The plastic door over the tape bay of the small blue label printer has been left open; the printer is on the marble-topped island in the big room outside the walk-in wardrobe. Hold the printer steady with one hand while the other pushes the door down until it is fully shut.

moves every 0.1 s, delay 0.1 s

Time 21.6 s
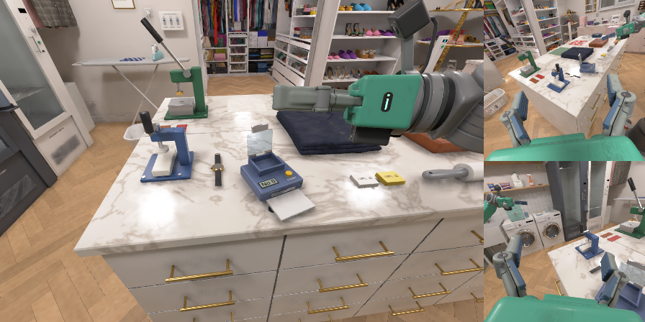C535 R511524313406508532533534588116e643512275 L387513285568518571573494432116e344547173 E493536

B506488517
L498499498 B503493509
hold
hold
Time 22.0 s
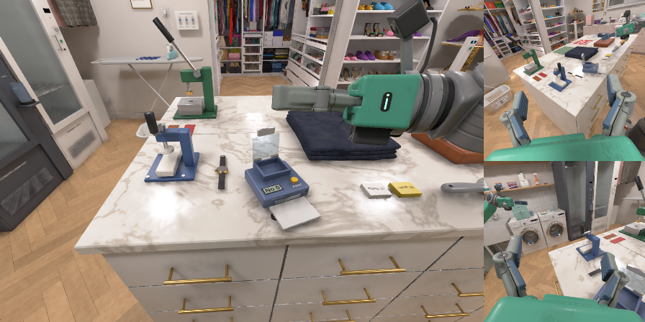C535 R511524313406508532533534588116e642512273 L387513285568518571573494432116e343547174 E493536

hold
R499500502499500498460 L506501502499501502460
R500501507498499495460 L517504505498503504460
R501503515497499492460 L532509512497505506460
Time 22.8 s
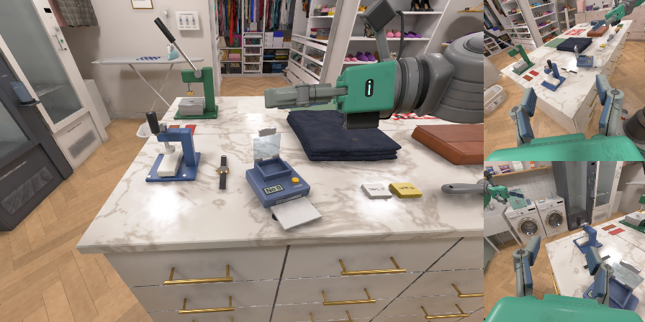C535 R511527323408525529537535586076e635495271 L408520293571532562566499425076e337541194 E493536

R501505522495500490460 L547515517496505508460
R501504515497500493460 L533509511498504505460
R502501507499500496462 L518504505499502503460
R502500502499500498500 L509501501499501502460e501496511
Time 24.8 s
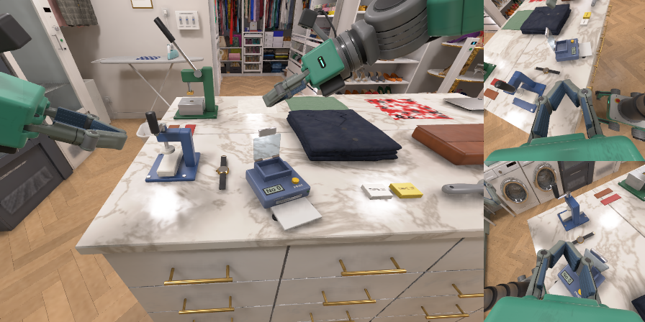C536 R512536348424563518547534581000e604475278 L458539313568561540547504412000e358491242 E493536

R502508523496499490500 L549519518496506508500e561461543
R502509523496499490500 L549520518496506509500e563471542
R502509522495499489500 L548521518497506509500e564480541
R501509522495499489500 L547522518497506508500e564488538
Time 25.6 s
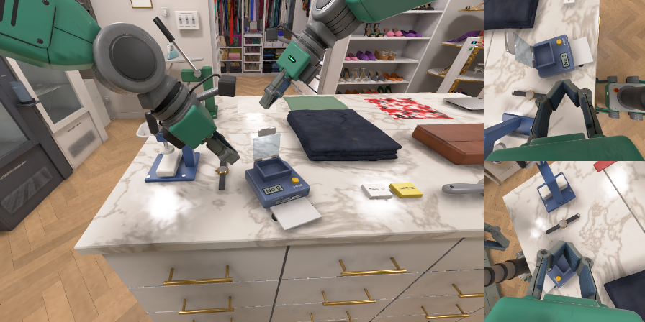C536 R513545369447585504554530579000e576480293 L498559329555581519529503404000e410479274 E493536

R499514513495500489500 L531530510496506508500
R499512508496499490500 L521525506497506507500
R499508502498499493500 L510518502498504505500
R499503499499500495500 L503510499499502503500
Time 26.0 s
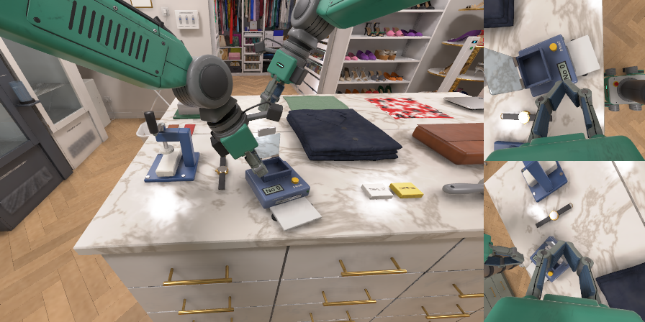C536 R512551374460592497558527577000e566485298 L510572334546588510520500402000e424486283 E493536

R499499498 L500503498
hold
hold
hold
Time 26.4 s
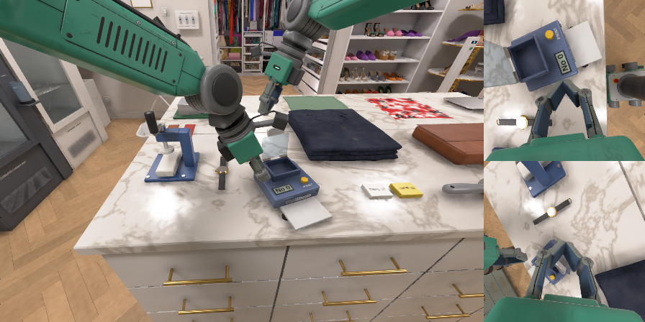C536 R513552374463593496558526577000e565485298 L510574334544589509519500402000e425487283 E493536

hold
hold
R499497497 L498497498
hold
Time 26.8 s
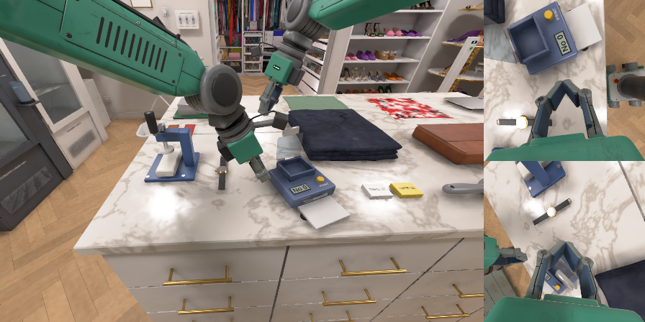C536 R513552374463593497558526577000e565485298 L510574334544589509519500402000e425486283 E493536

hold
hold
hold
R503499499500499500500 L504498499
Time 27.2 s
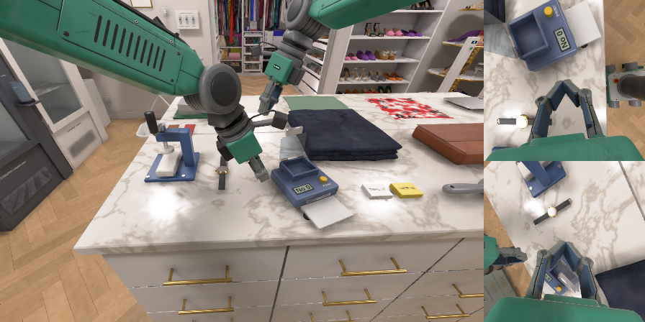C536 R513551374463593497558526577000e565485298 L510573333545589509519500402000e425486283 E493536

R509498499 L509498499
R516498499 L516498499
R520498499 L520499498
R522499499500499500500 L522499498
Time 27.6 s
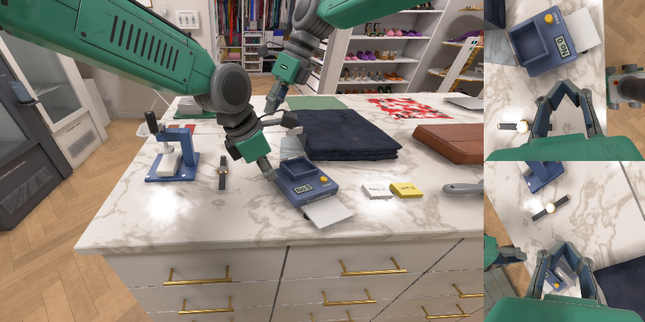C536 R519551374463593496558526577000e569484297 L516573334545589509519500402000e430487283 E493536

R522499498 L522498499500499500500
R521499498500499500500 L522498500e517509505
R520499499500499500500 L521499499
R514500499 L517508499
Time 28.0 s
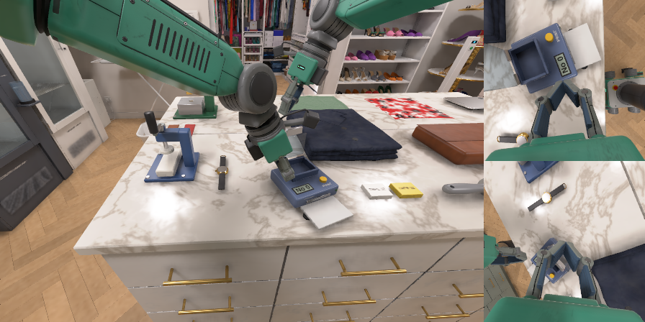C536 R528552374463593496556526578000e575484297 L526573334544589509520500402000e438489284 E493536

R508502499 L513515500
R503504498 L508519500
R500506497 L504518500
R499507497 L502515500
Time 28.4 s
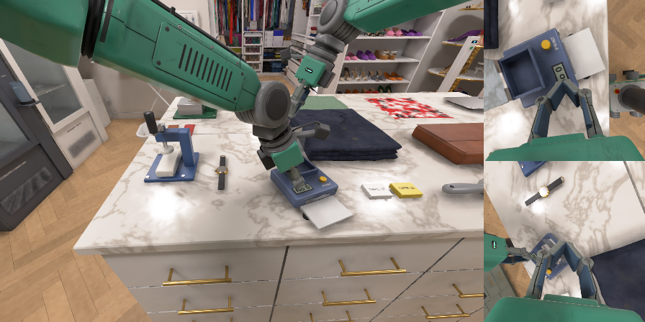C536 R530554374463593495556527578000e576484297 L530581334544589509520500402000e443494286 E493536

R500508496 L502511499
R502510493 L501505499
R503510490 L500504499
R506509484
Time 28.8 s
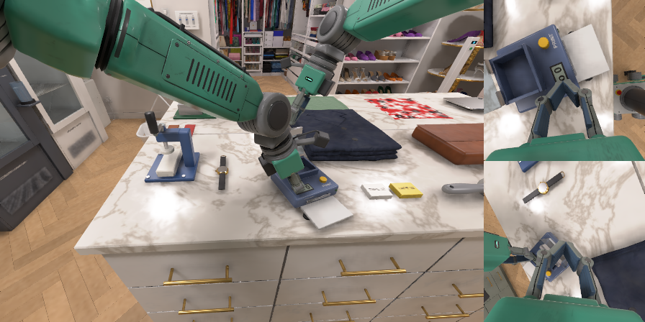C536 R531559372463593495556526578000e578483297 L531584335545589509520500402000e444495287 E493536

R509506478
R511504472e518489487
R512503469
R513506468
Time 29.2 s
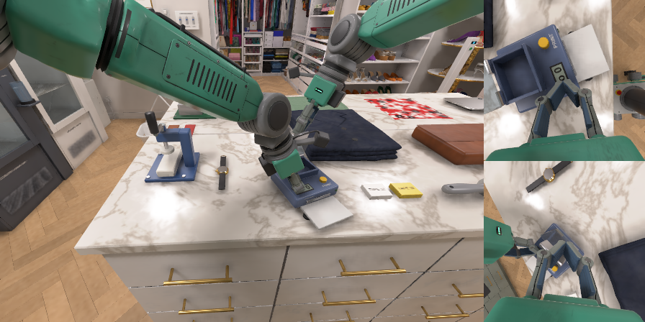C536 R536562361463593496556526578000e585478290 L531584335544589509520500402000e445495287 E493536

R513511469
R510517473
R508521478
R506523483
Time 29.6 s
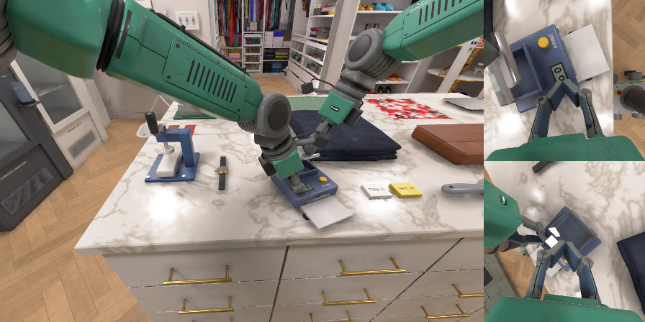C535 R541569349463593496556526578000e590475285 L531584335544589509520500402000e444495288 E493536

R504521488
R502518493
R500514496
R499512497e502509508
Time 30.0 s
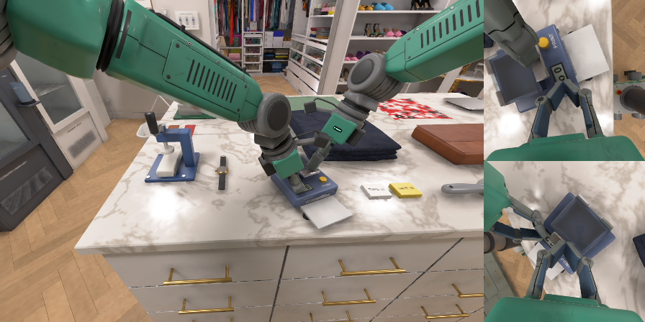C535 R542576346463593496556526578000e591476286 L531584335544589509520500402000e444495288 E493536

R498512497 L500504499499500500500
hold
R498511498
hold
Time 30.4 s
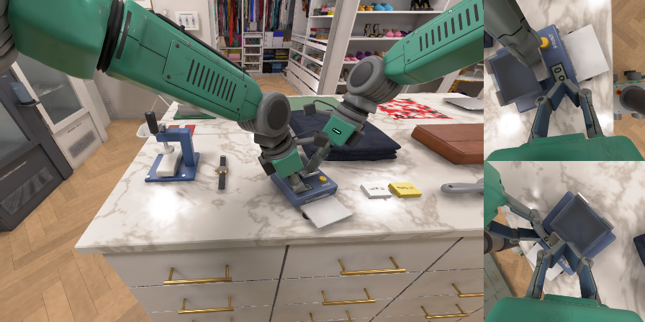C535 R542577347463593497557525579000e592477287 L531584335545589509520500402000e444496288 E493536

hold
R500505498
R502498498 L500503499
R509485498 L499498498
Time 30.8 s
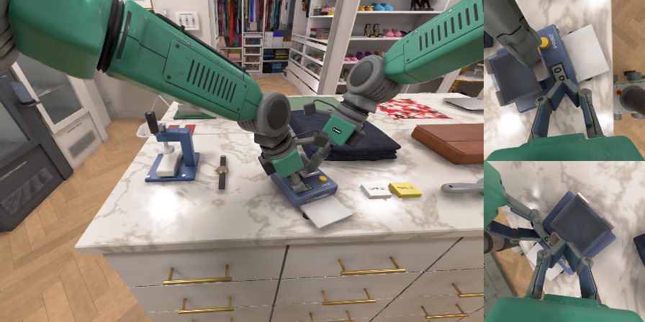C535 R542576346463593496556526578000e592476286 L531583335545589509520500402000e444496288 E493536

R517471498499500500540 L497489496500500500540
R521463497500500500540 L493472489500500500540e489483492
R524464494500500500540 L490457483500500500540e484474486
R526467493500500500540 L489454477500500500540e484471481
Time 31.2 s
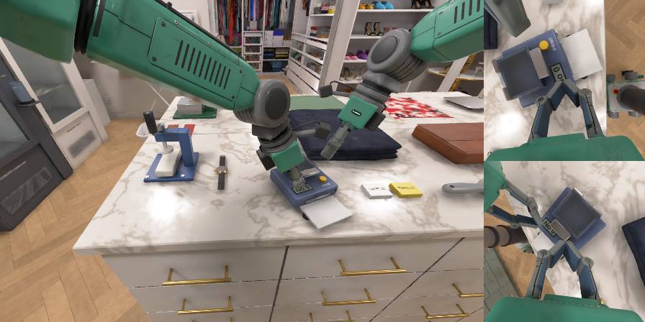C536 R551563345463593495556527578007e597472277 L528574331545589509520500402005e440488283 E493536

R528471493500500500540 L490457473500500500540e485473479
R527475494500499500540 L491463472500500500540e487477480
R524479494500499500540 L493470474500500500540e492479480
R516486495500500499540 L495480481500500500540e499485484
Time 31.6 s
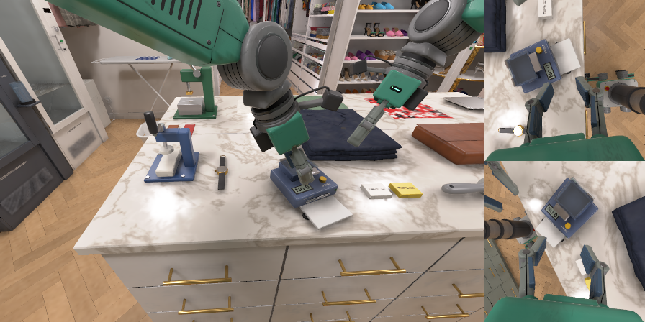C536 R563553342462592495556527579085e604470269 L525558320545589509521500402044e434476273 E493536

R510492496500500499529 L497487488500500500540e502491490
R504496498 L498494494499500500540e503497497
L499497498499500500534
hold
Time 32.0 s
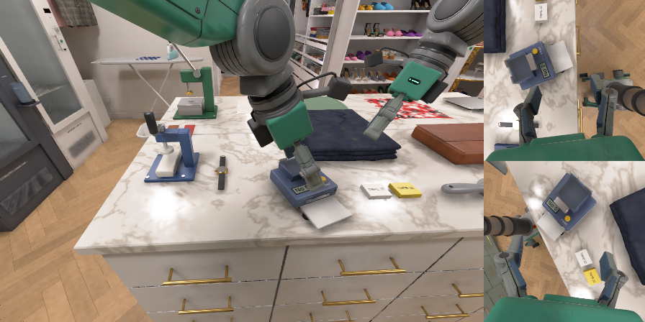C536 R566551342463593495556526579114e605469267 L524555317544589509521499402089e434473270 E493536

hold
hold
R499498499
hold
